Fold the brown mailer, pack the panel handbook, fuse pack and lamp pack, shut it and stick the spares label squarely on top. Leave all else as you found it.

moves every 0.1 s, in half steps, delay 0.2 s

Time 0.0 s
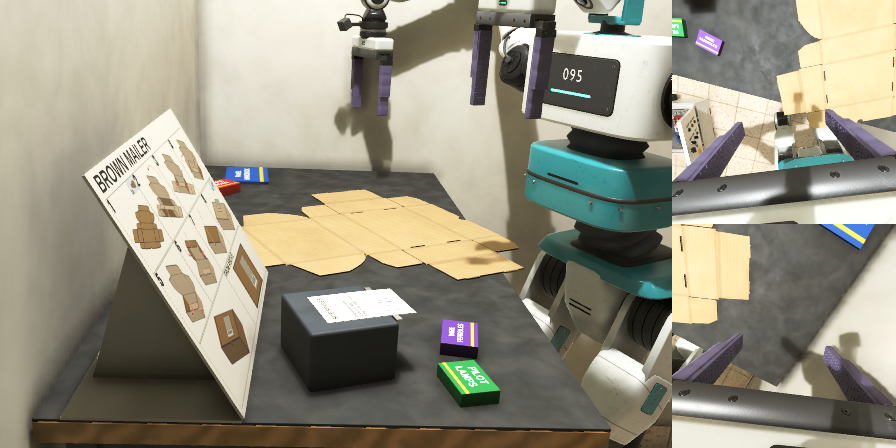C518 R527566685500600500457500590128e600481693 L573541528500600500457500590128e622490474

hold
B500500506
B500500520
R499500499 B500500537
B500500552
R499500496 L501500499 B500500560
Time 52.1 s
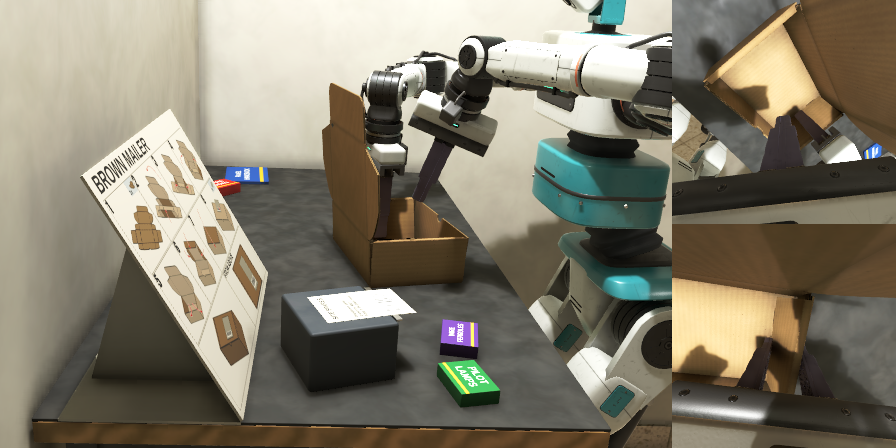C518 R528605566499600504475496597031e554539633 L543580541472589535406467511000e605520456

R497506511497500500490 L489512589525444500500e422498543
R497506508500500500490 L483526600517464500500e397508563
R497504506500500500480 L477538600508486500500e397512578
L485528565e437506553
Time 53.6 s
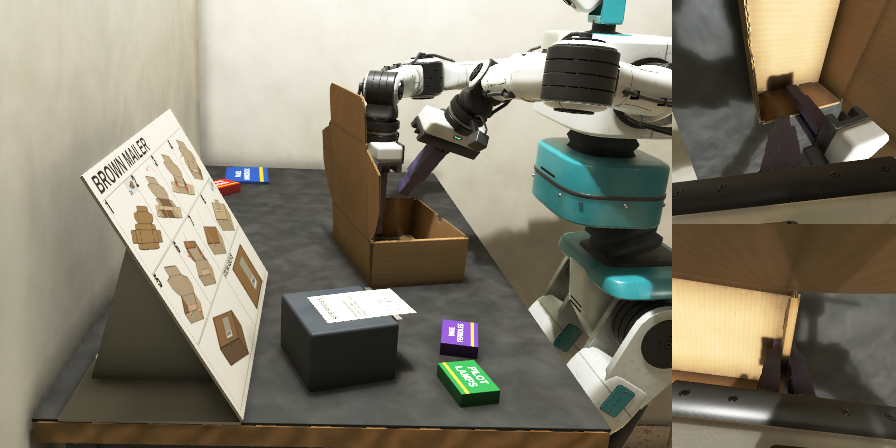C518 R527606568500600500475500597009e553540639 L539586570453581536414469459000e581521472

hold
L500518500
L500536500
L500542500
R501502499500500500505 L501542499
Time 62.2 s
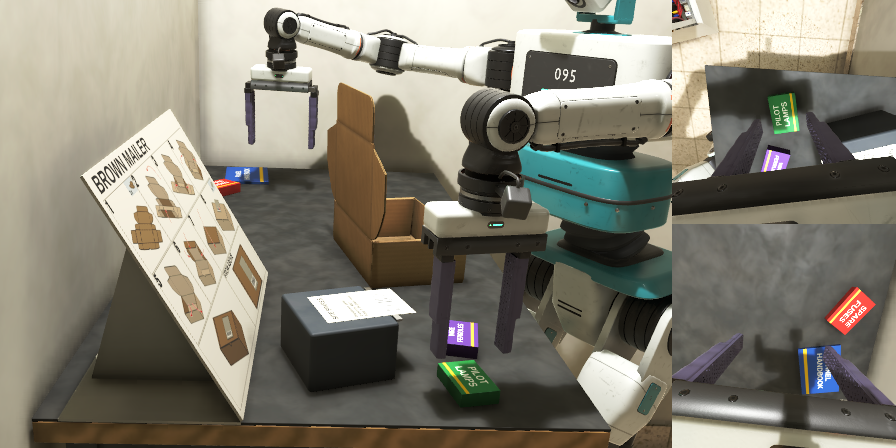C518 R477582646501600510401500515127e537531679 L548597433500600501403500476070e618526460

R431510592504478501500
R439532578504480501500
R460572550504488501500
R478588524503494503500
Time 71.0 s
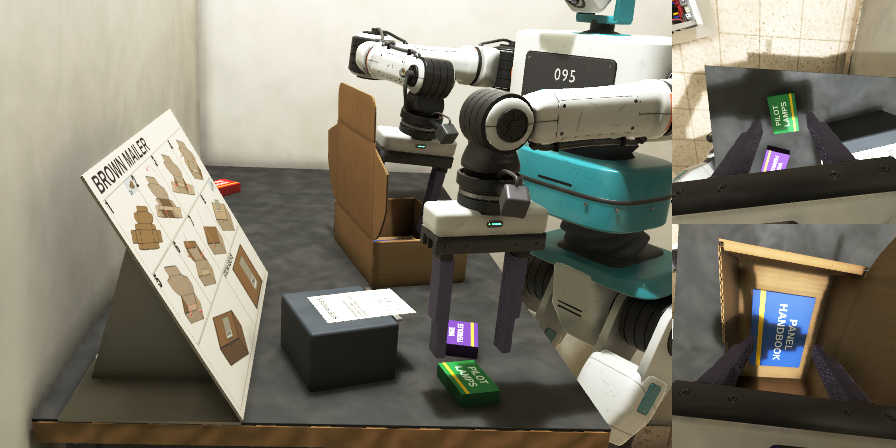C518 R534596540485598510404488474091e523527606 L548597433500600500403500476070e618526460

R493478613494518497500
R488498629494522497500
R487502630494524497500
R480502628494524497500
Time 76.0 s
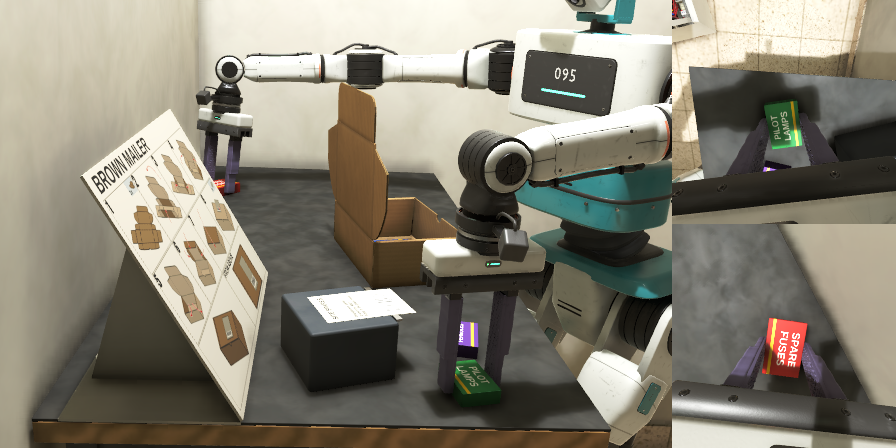C518 R442607637492599489420500560055e522537650 L549608432500600500403500476047e618531460

hold
R500446500 L500466500
R503392497 L500432500
R521372488500496500500e511442531 L500416500
R541392477500492500500e522454554 L501422499
R560438467500486500500 L500430500
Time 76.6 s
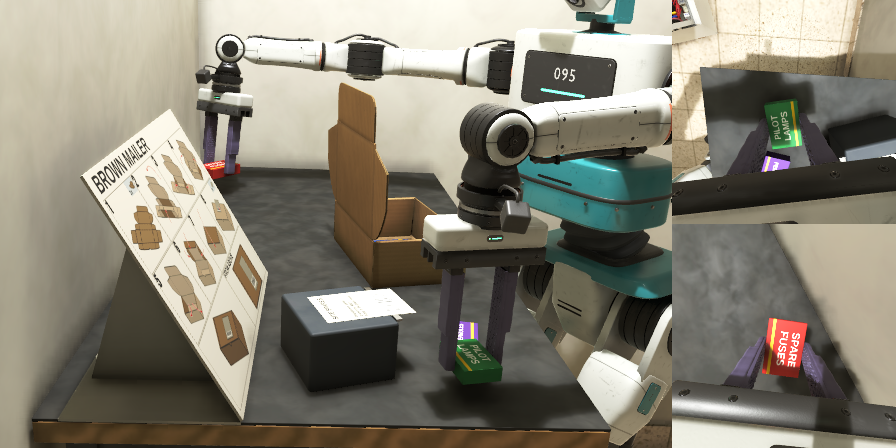C518 R442596637492599489420500560055e523532651 L548601432500600500403500476047e618528460

R577478459499484499500 L501440501
R587494452499482499500 L499448501
R603500445499478499500 L500472500
R613500435499474499500
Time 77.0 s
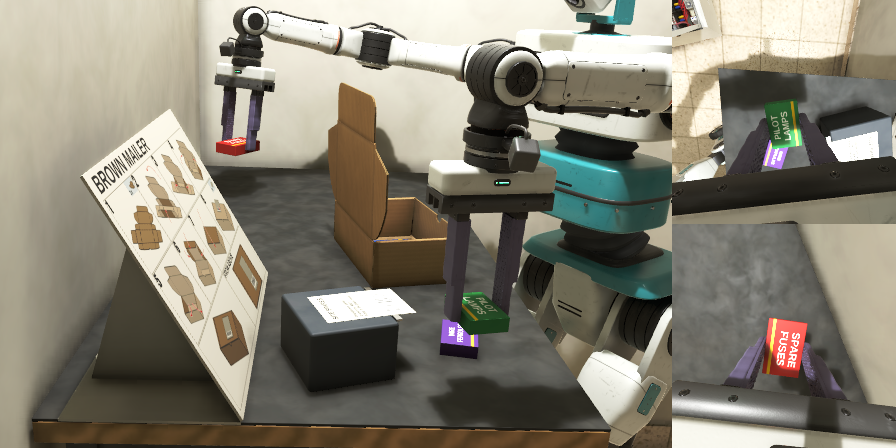C518 R454581630492599489415499552055e528527665 L548585432500600500403500476047e618521461

R618500433497474497500
R617500434499474496500e522500529
R617500434499474496500e514498517
R617500434500474497500e507496507
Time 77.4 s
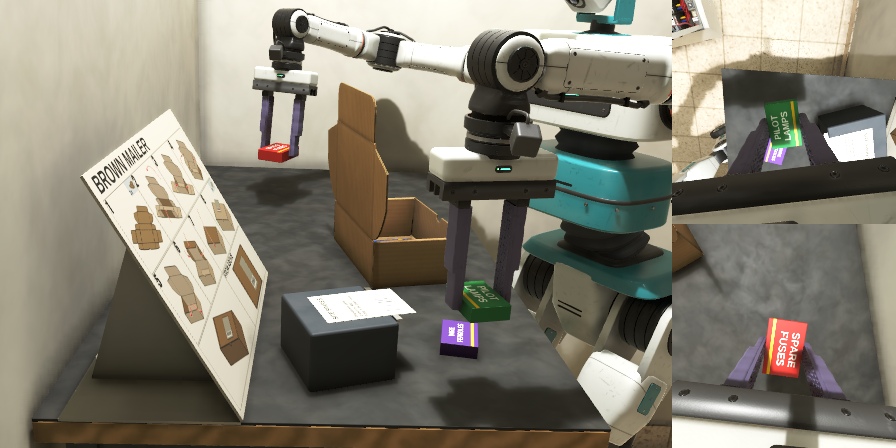C518 R477581617494599487407499537055e535529676 L548582432500600500403500476047e617520462

R618500433500474497500
R617498431499474499500
R617500431497474497500
R613500427497474497500
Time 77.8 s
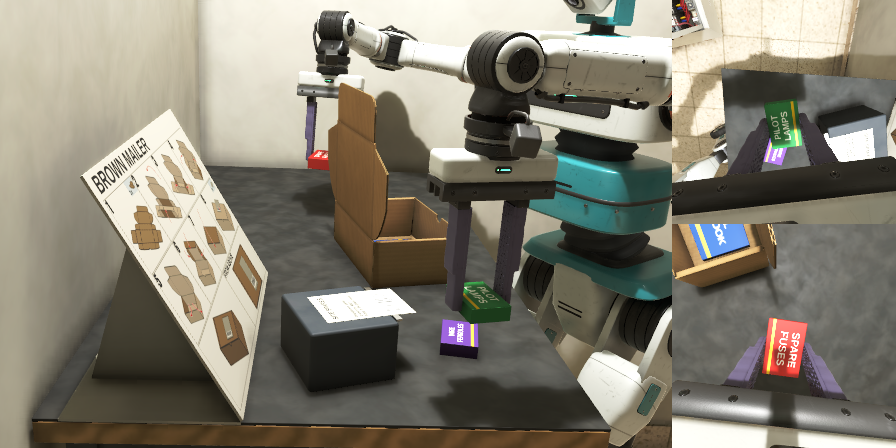C518 R502581604497599487402499519055e537529679 L548582432500600500403500476047e617520462

R599500412500472497500
R578500397500472497500e446480410
R551500381499472499500
R530502373499474499500
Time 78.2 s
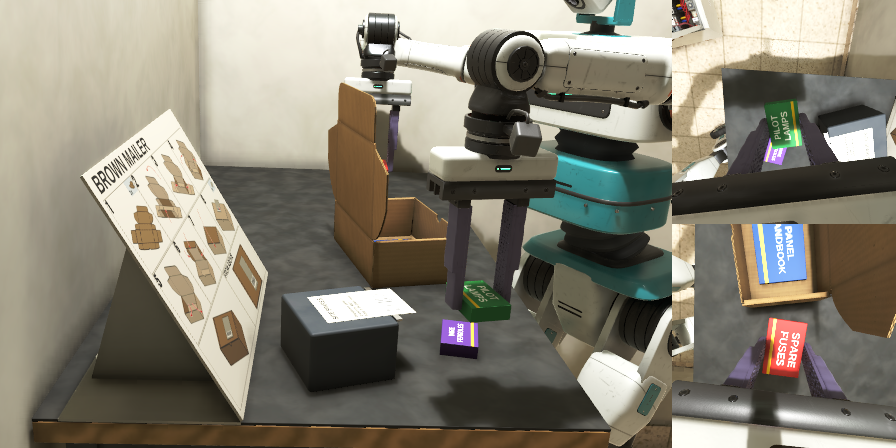C518 R528581585500599487400499496055e532527671 L548582432500600500403500476047e617520462

R516510373499476499500
R509512391497478500500
R505508439
R502502482 L501498501
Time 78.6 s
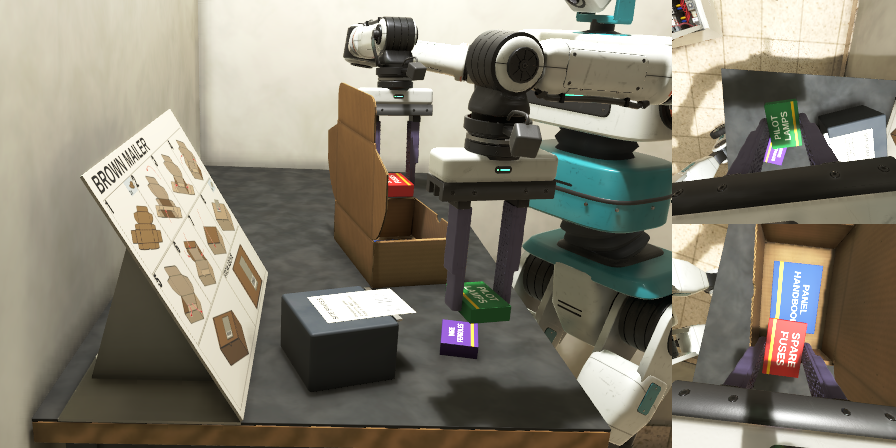C518 R534582559503599488403500477055e521525644 L548582432500600500403500476047e618520462

hold
hold
R500532497500502500500
R501566499
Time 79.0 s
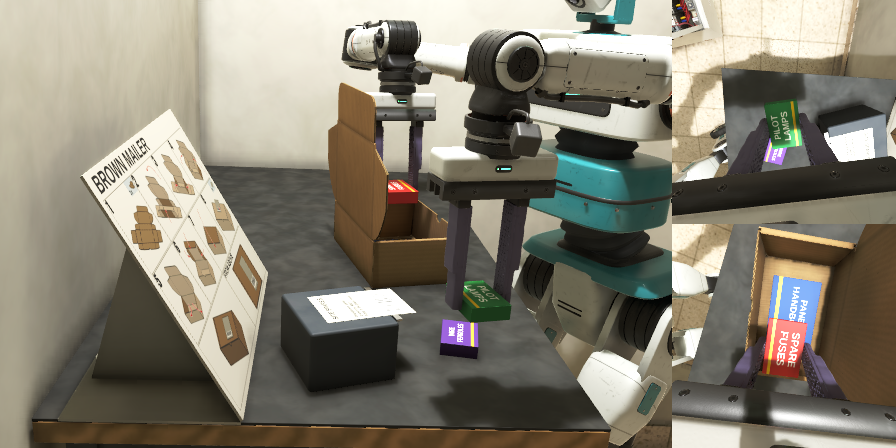C518 R535583554503599486403500475055e520525637 L548582432500600500403500476047e618520462

R503576500500502500500e499530501
R500568500e499526504
R500554500e500524503
R500540500e500518503
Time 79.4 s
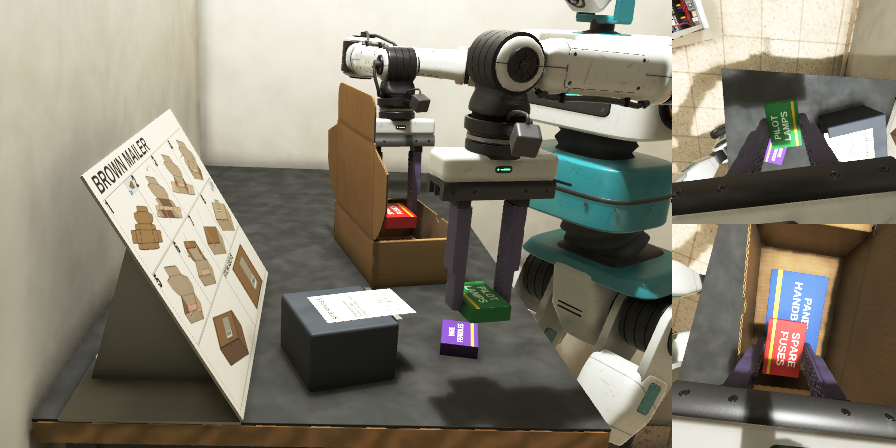C518 R535596554503599487403500476055e520530637 L548582432500600500403500476047e618520462

R500526500e500508500
R500514500500500500510
hold
R500502500
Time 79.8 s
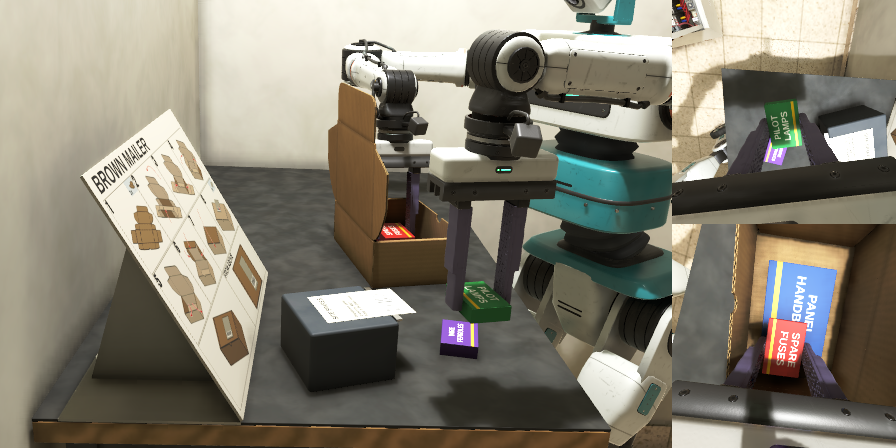C518 R535604554503599486403500476055e520534637 L548582432500600500403500476047e618520462

hold
hold
hold
R500454500 L505500545
R499408501500500500475 L510498591e544482477
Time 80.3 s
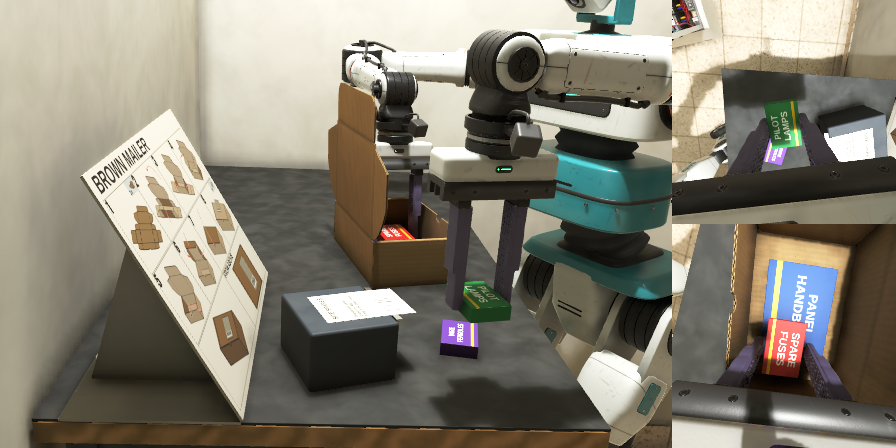C518 R535605554503599486403500476065e520534637 L548582432500600500403500476047e618520462

R500386511 L514496612e543480481
R500388523503498500500 L515498616e528482489
R498402549504492501500 L512500619
R496420579506488500500 L512498619
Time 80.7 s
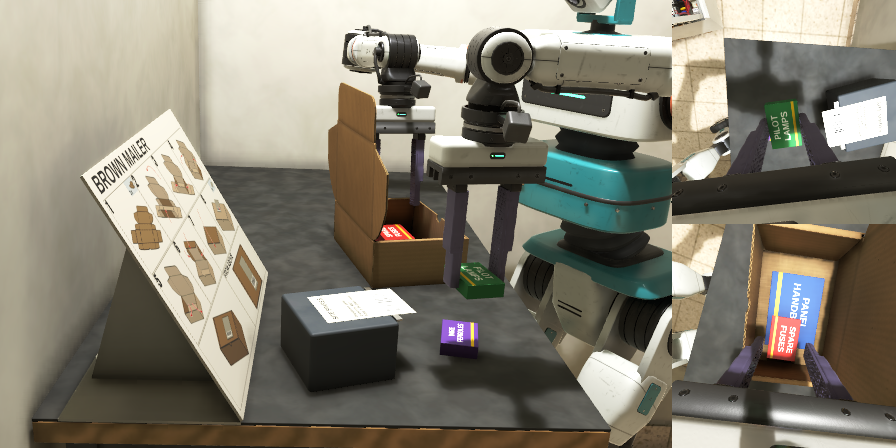C518 R535589555503599486403500476065e520527638 L550582448500600499403499476047e625517458

R493434599507486502500 L514498620
R490438605507486502500 L512498619
R474444600508484503500 L507500619
R452452594508484503500e526494561 L498498619
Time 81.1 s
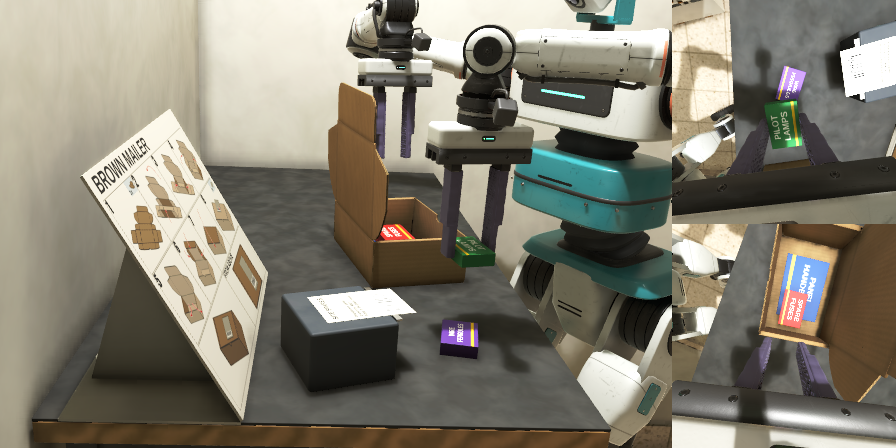C518 R534568573502599490405499467040e523520650 L553582477500600499403500476047e627514458

R424468579510484502500e519498543 L488498617
R401484562510484502500e510502521 L477500614
R389496546508484503500e506494509 L464502613
R386502541507486504500e501490499 L456502610
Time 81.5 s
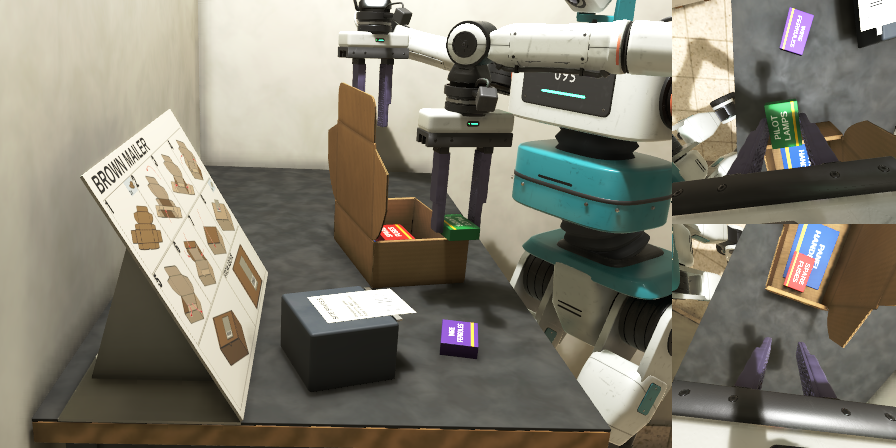C518 R521559591502600495410500456040e528519663 L552581502500600499403500476047e619512463

R420502527506492503500e497492491 L456506604
R466504511503496503500 L459512598
L474510565
L490504524
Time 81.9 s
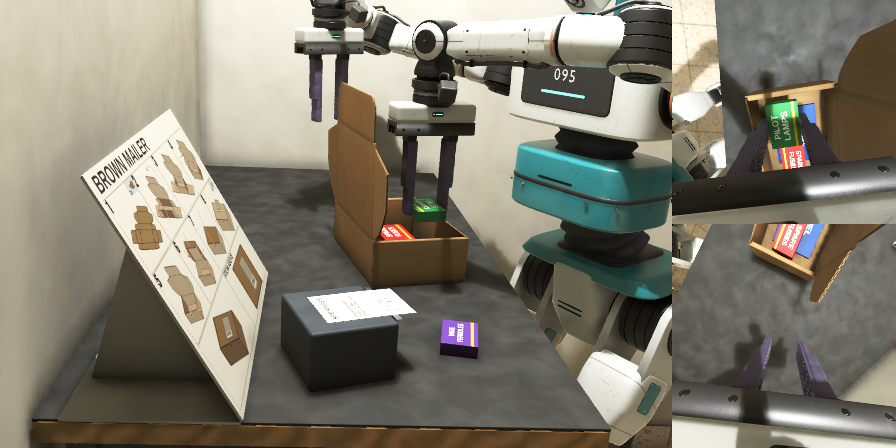C518 R502559598502600499414501449040e529518663 L543583526501600500403501476047e603511477

R501500499
L500500497
L500502500
L503528500
